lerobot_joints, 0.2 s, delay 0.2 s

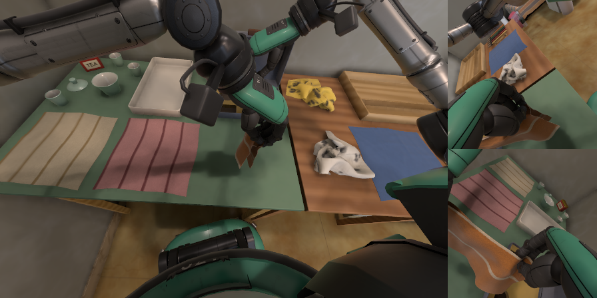R joints 71 63 -42 108 102 -81 -34, 495 -209 168, 1 0 -100, 29 96 0, 0, tips 14 50 120, 25 53 125, 4 57 126, -13 49 122, -28 51 109. L joints 100 17 -77 113 98 -66 -13, 320 -138 166, 0 0 -100, 29 96 0, 0, tips 18 -59 116, 20 -68 125, 4 -55 124, -12 -56 121, -28 -61 109. Torso joints 159. Base. Head -15 47. Camera 175 -21 421, 47 -18 -87, -25 -97 6
{"right_j1.pos": 71.2, "right_j2.pos": 63.3, "right_j3.pos": -41.6, "right_j4.pos": 107.9, "right_j5.pos": 102.4, "right_j6.pos": -80.7, "right_j7.pos": -33.7, "right_grip.pos": 0, "right_thumb_x.pos": 14.3, "right_thumb_y.pos": 50.4, "right_thumb_z.pos": 120.3, "right_index_x.pos": 25.2, "right_index_y.pos": 53.5, "right_index_z.pos": 125.4, "right_middle_x.pos": 4.3, "right_middle_y.pos": 57.2, "right_middle_z.pos": 126.0, "right_ring_x.pos": -12.8, "right_ring_y.pos": 48.7, "right_ring_z.pos": 122.1, "right_little_x.pos": -27.5, "right_little_y.pos": 51.0, "right_little_z.pos": 109.3, "left_j1.pos": 99.8, "left_j2.pos": 17.1, "left_j3.pos": -77.4, "left_j4.pos": 112.9, "left_j5.pos": 98.3, "left_j6.pos": -65.7, "left_j7.pos": -12.5, "left_grip.pos": 0, "left_thumb_x.pos": 18.3, "left_thumb_y.pos": -59.1, "left_thumb_z.pos": 116.4, "left_index_x.pos": 20.4, "left_index_y.pos": -68.1, "left_index_z.pos": 124.9, "left_middle_x.pos": 4.1, "left_middle_y.pos": -54.5, "left_middle_z.pos": 124.3, "left_ring_x.pos": -12.0, "left_ring_y.pos": -56.2, "left_ring_z.pos": 121.1, "left_little_x.pos": -27.5, "left_little_y.pos": -60.5, "left_little_z.pos": 108.9, "t1.pos": 158.6, "forward.pos": 0.0, "left.pos": 0.0, "turn_left.pos": 0.0, "pan.pos": -15.0, "tilt.pos": 47.0}

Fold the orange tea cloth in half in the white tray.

{"right_j1.pos": 71.7, "right_j2.pos": 62.3, "right_j3.pos": -42.1, "right_j4.pos": 107.6, "right_j5.pos": 101.6, "right_j6.pos": -81.1, "right_j7.pos": -33.1, "right_grip.pos": 0, "right_thumb_x.pos": 19.9, "right_thumb_y.pos": 74.8, "right_thumb_z.pos": 105.1, "right_index_x.pos": 19.1, "right_index_y.pos": 34.6, "right_index_z.pos": 116.1, "right_middle_x.pos": 5.1, "right_middle_y.pos": 43.9, "right_middle_z.pos": 119.8, "right_ring_x.pos": -12.8, "right_ring_y.pos": 49.0, "right_ring_z.pos": 122.1, "right_little_x.pos": -27.3, "right_little_y.pos": 51.6, "right_little_z.pos": 109.3, "left_j1.pos": 99.4, "left_j2.pos": 18.1, "left_j3.pos": -77.3, "left_j4.pos": 113.5, "left_j5.pos": 98.5, "left_j6.pos": -65.6, "left_j7.pos": -13.0, "left_grip.pos": 0, "left_thumb_x.pos": 19.5, "left_thumb_y.pos": -74.4, "left_thumb_z.pos": 106.5, "left_index_x.pos": 20.1, "left_index_y.pos": -50.8, "left_index_z.pos": 119.4, "left_middle_x.pos": 4.5, "left_middle_y.pos": -46.1, "left_middle_z.pos": 120.4, "left_ring_x.pos": -12.0, "left_ring_y.pos": -56.3, "left_ring_z.pos": 121.2, "left_little_x.pos": -27.5, "left_little_y.pos": -60.5, "left_little_z.pos": 108.9, "t1.pos": 158.5, "forward.pos": 13.1, "left.pos": 29.1, "turn_left.pos": 0.5, "pan.pos": -15.0, "tilt.pos": 47.0}
